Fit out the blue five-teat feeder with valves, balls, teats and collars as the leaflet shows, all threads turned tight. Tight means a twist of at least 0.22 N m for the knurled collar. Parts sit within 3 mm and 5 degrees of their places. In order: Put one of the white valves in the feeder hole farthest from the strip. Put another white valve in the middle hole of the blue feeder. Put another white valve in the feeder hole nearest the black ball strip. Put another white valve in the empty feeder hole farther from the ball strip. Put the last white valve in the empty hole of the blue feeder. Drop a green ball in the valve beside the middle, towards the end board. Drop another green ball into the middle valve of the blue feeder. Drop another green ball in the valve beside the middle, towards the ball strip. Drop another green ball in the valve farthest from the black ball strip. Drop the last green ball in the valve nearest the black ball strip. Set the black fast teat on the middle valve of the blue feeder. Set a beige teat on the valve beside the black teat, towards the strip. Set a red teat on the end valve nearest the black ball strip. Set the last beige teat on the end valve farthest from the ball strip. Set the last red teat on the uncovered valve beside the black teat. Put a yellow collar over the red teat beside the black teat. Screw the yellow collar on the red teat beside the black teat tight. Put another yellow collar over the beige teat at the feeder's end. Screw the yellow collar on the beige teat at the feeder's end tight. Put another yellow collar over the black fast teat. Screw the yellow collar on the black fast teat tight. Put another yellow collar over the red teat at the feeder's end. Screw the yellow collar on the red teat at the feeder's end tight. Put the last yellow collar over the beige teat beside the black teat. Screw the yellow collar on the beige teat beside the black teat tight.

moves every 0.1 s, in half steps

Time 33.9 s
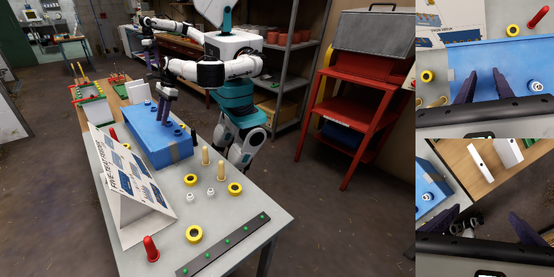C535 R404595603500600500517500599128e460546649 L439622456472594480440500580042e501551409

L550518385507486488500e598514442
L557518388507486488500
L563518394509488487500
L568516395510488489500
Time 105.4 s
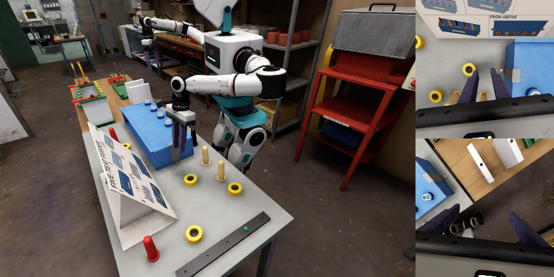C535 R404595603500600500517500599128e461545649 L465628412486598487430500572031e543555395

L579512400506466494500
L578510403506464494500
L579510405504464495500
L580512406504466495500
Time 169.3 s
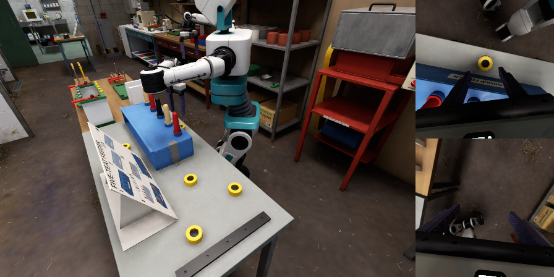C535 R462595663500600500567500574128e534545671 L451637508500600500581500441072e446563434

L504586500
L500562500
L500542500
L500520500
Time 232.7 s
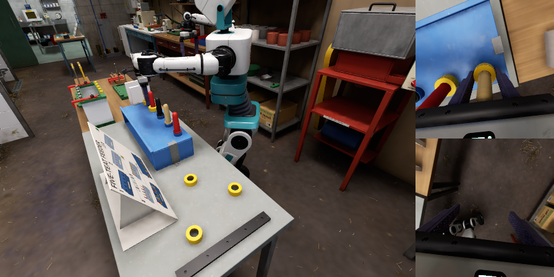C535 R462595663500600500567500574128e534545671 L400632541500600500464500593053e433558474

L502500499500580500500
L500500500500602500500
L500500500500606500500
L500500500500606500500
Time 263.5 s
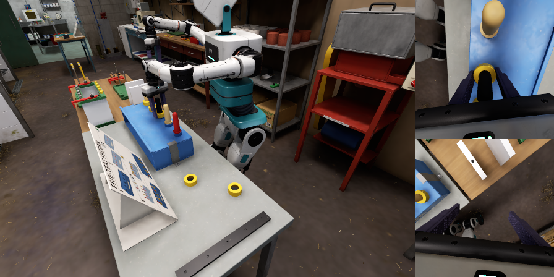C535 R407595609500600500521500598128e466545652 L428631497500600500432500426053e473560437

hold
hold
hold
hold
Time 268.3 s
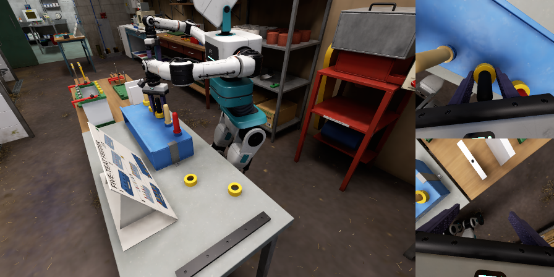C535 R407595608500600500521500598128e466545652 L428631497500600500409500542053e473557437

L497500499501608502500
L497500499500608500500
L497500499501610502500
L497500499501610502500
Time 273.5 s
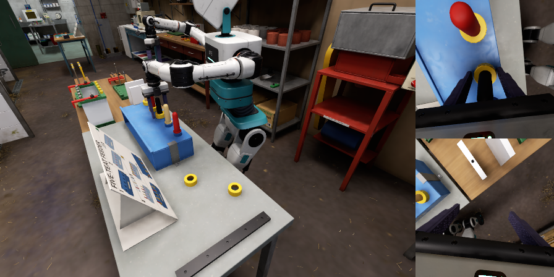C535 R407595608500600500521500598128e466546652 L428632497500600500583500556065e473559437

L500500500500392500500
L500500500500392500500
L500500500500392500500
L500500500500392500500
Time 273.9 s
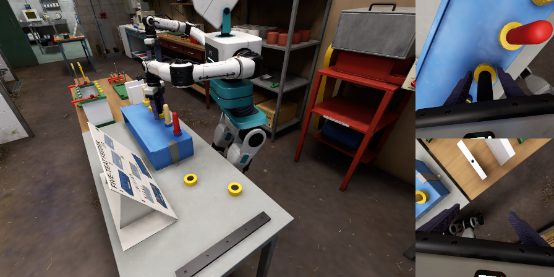C535 R407595608500600500521500598128e466546652 L428632497500600500516500599065e473558437

L500500500500392500500
L500500500500392500500
L500500500498420501500
L500500500498464501500
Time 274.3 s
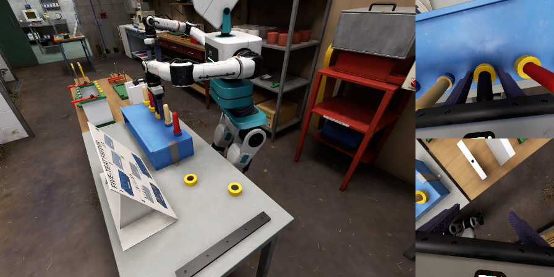C535 R407595608500600500521500598128e466546652 L428632497500600500445500584065e473558437

L500500500500492500500
L500500500500500500481
hold
hold
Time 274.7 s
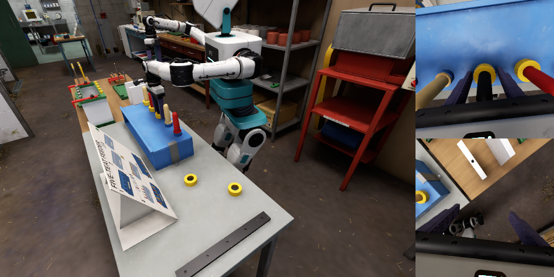C535 R407595608500600500521500598128e466546652 L428632497500600500442500582065e473558437

hold
hold
hold
hold
L500500500500528500493
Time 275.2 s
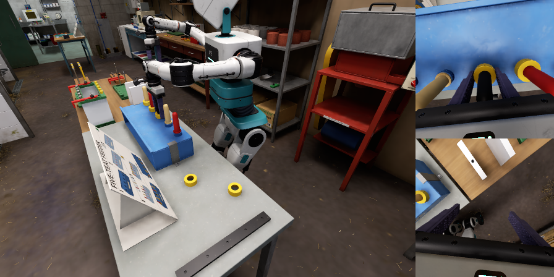C535 R407595608500600500521500598128e466546652 L428632497500600500442500582052e473558437

L500500500500572500504
L500500500500600500500
L500500500500606500500
L500500500500606500500
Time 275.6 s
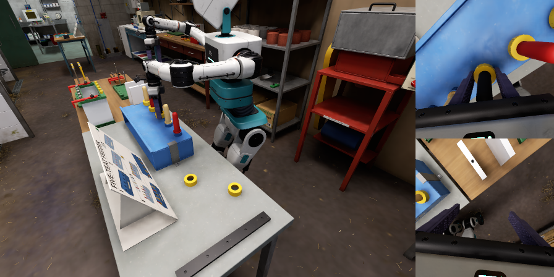C535 R407595609500600500521500598128e466546652 L428632497500600500504500600052e473559437

L500500500500608500500
L499500498500608500500e500494500
L499500498500606500500
L501500497500606500500
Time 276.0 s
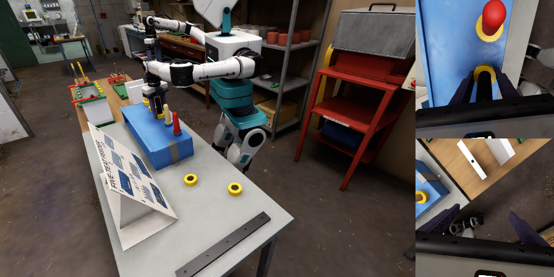C535 R407595609500600500521500598128e466546652 L428632498500600500575500566052e473558437

L499500498500608500500
L499500498500608500500
L498500497500606500500
L498500497500606500500
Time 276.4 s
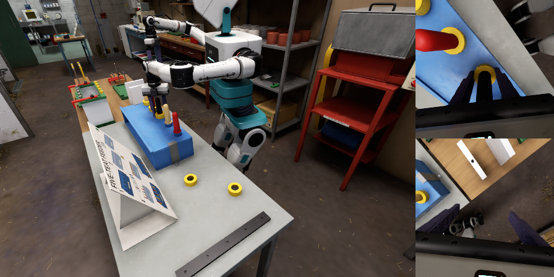C535 R407595609500600500521500598128e466546652 L428633498500600500600500491052e473560437

L498500497500608500500
L498500497500608500500
L498500497498606501500
L496500498498606501500
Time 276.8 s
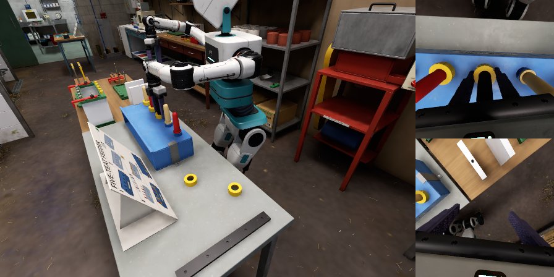C535 R407595609500600500521500598128e466546652 L428633497500600500562500422052e473561437

L496500498500606500500
L496500498500606500500
L500500500500610500500
L502500499499584503490
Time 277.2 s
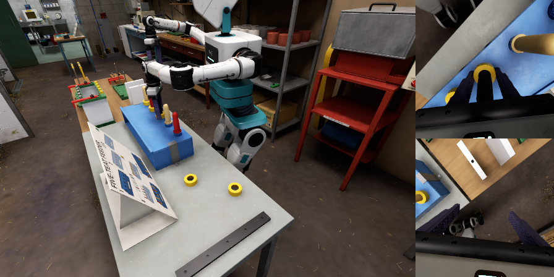C535 R407595609500600500521500598128e466546652 L428633497501600500488500401053e473561437

L502500499501538502500
L501500497500512500494
L499500498
hold
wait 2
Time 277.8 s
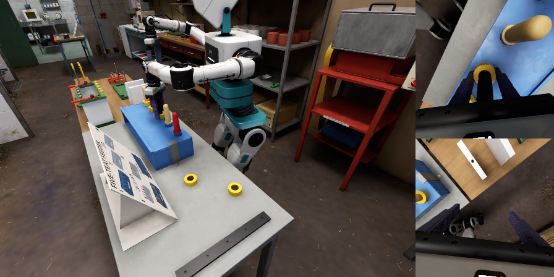C535 R407595609500600500521500598128e466546652 L428633497500600500472500404052e473561437

hold
L499500498500502500513
hold
hold
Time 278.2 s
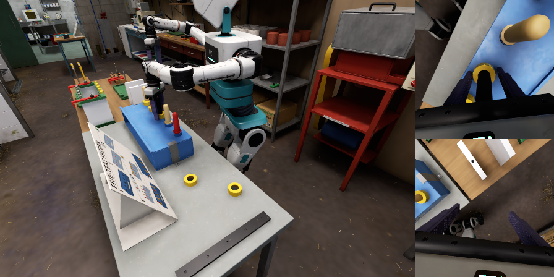C535 R407595608500600500521500598128e466546652 L428633497500600500472500404065e473561437

hold
L501476502500484500500
L500446500500462500500
L500414500500438500500
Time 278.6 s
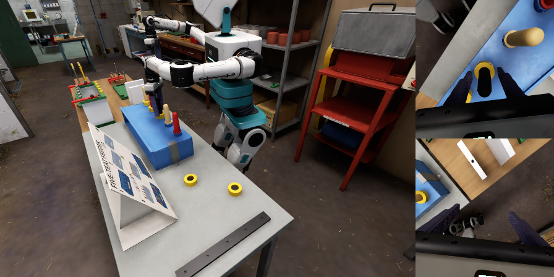C535 R407595608500600500521500598128e466546652 L428625497500600500491500400065e473558437

L500392500500422500500e505438504
L502382499500414500500e507428507
L505386492500412500506
L516418466499410498500
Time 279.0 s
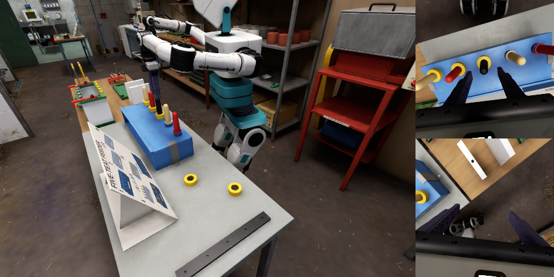C535 R407595609500600500521500598128e466546652 L429600496499600500553500415065e475544438

L529454434499410498500
L542482409500410500500
L549498398502410499500
L553506393502410499500
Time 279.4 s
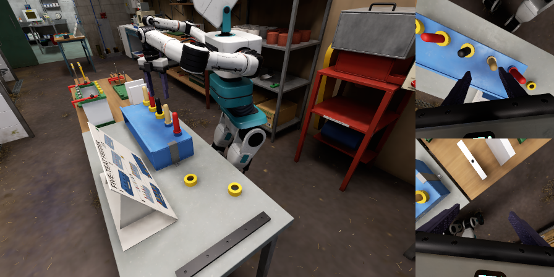C535 R407595608500600500521500598128e466546652 L438597476500600501595501468071e486541423

L553508393499410498500e584500423
L552508396499410498500e586500433
L554506399499410498500e587508440
L558506401499412498500e592510446
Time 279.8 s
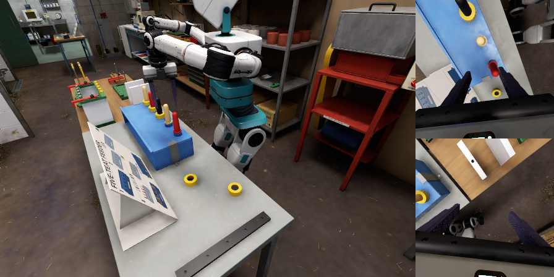C535 R407595609500600500521500598128e466546652 L450598453499600500594500535071e505542407

L563506405499412498500
L568506407499412498500
L575506405499412498500
L583506404499412498500
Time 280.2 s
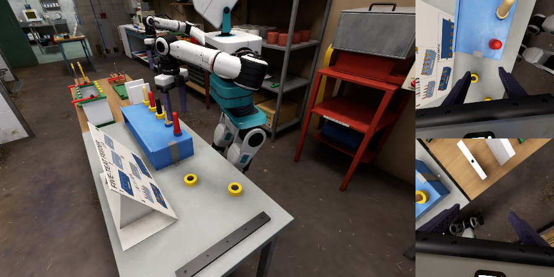C535 R407595608500600500521500598128e466546652 L466600432500600500552500586071e527547398

L588506408500414500500
L592506410499416498500
L594504414499418498500
L598506419499418498500
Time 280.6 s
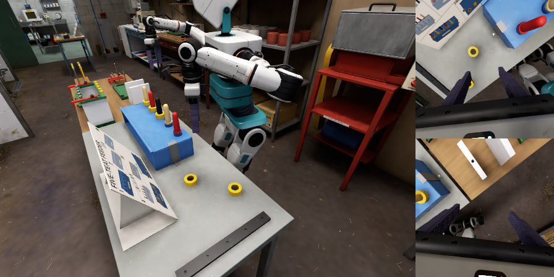C535 R407595608500600500521500598128e466546652 L486601413499600500490499600071e553557396

L600508419499418498500
L597514422499414498500
L591524427499412498500
L581540437501416497500
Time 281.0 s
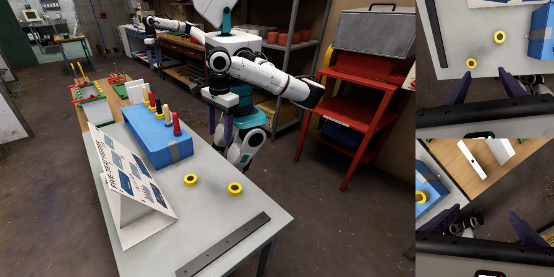C535 R407595608500600500521500598128e466546652 L507606397499600501432499573071e574567402

L567558445499424498500e575504540
L555584456499454498500e565482539
L544606465
L527618478
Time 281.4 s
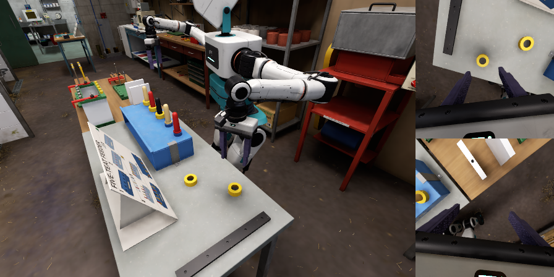C535 R407595609500600500521500598128e466546652 L518626388500600501414500551071e588566410

L511622491
L502612496497500499500e497502499
L499596498
L498570501
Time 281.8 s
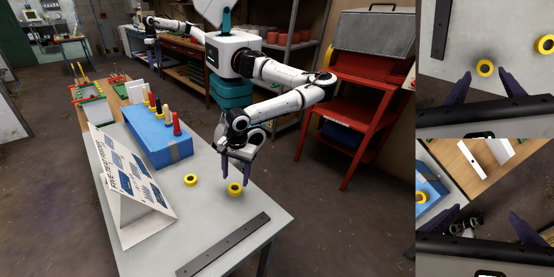C535 R407595608500600500521500598128e466546652 L519649387501600500414501551071e588566410

L499546503
L500522500
L499506498
hold
hold
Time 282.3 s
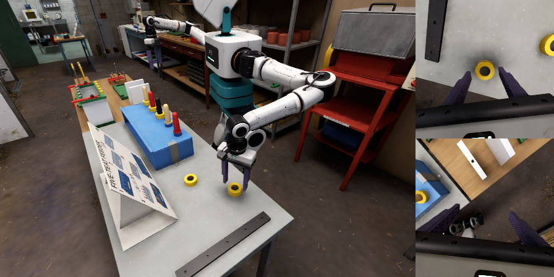C535 R407595608500600500521500598128e466546652 L519653387500600500414500551071e587565410

L500516500
L500534500
L500538500
L500530500
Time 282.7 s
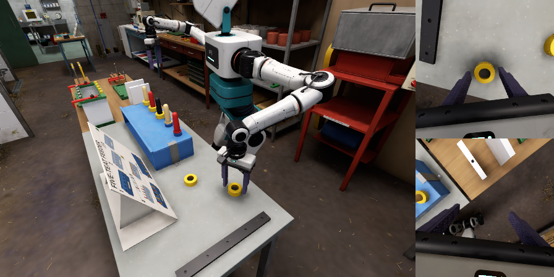C535 R407595608500600500521500598128e466546652 L519659387501600500414500551071e586565408

L500516500
hold
hold
L500500500500500500475
hold
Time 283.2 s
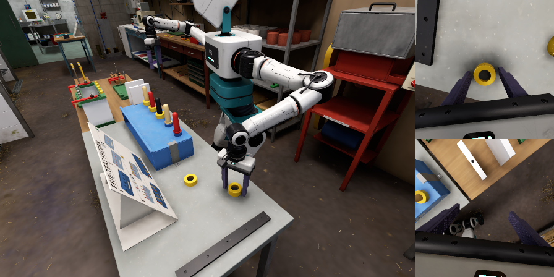C535 R407595609500600500521500598128e466546652 L519661387500600500414500551071e585565408

hold
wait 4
L500500500500500500492
hold
hold
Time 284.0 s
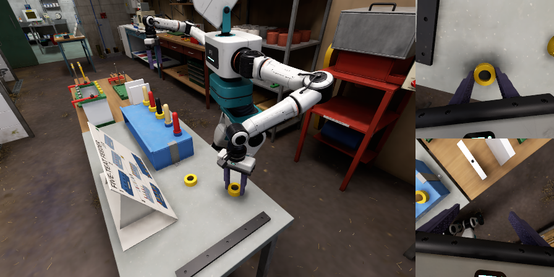C535 R407595608500600500521500598128e466546652 L519661387500600500414500551053e585565408

L498476501e513510509
L493452504e513508509
L472432516500506500500e503502501
L450424530500512500500
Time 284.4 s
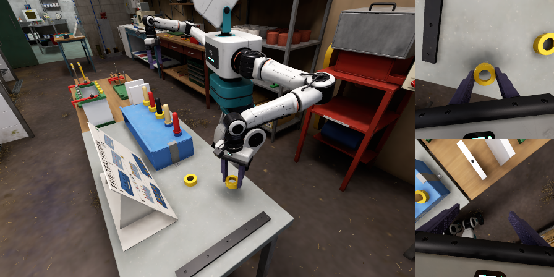C535 R407595608500600500521500598128e466546652 L515649390500600499416500554053e586566409

L429424541500516500500
L419432547502520499500
L415434552502520499500
L417434555502520499500
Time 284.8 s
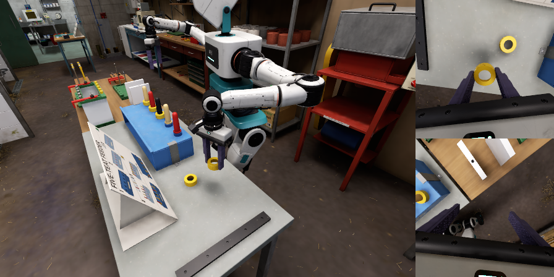C535 R407595608500600500521500598128e466546652 L497634400500600500424501565053e574564402

L420434561501520502500
L426434566501520502500
L436434574500520500500
L442434580500520500500
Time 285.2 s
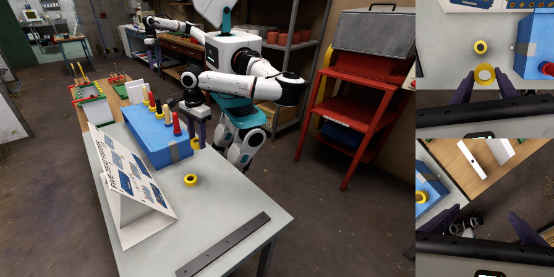C535 R407595608500600500521500598128e466546652 L482619415500600499435501576053e556561396

L448434585502520499500
L455436590503518501500e412466499
L463438595503518501500e418458505
L469438596500518500500e415456512
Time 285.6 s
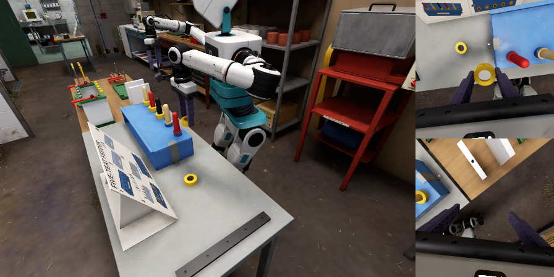C535 R407595608500600500521500598128e466546652 L472605436500600500447500585053e537554395

L470440598500518500500e412456518
L470446595502518499500e415454526
L476474582503514501500
L482504561503510501500
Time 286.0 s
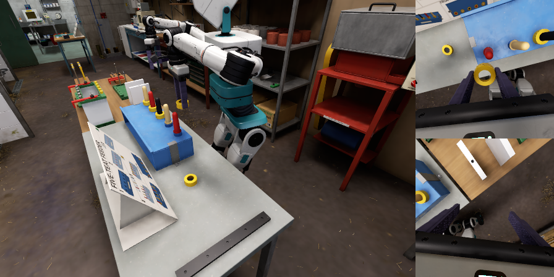C535 R407595609500600500521500598128e466546652 L467597455500600499457501590053e518544401

L491524534503506501500
L496532512
L498522501
L499508498500500500500
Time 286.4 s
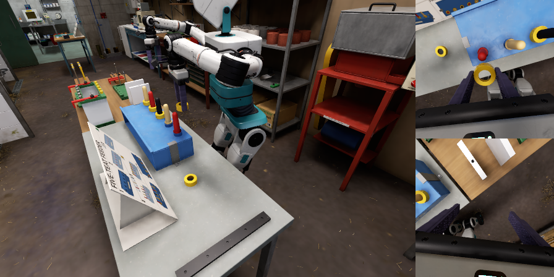C535 R407595608500600500521500598128e466546652 L466602457500600500459500591053e515546402

hold
hold
L482500490
L463504483
L459522481
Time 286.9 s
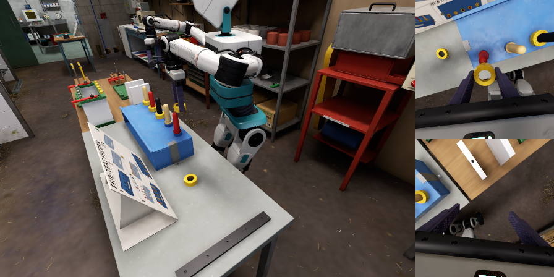C535 R407595609500600500521500598128e466546652 L462602456500600500459500591053e513546402

L465542482
L479558490
L493568497
L500568500
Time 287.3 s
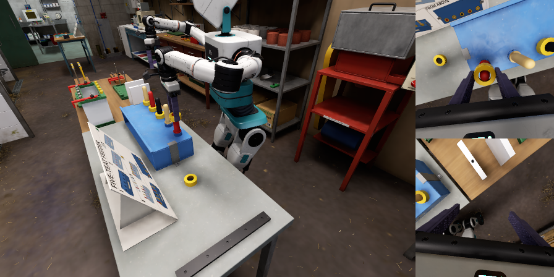C535 R407595608500600500521500598128e466546652 L457614453500600500459500591053e511551402

L500562500
L500548500
L500536500
L500526500e500502500
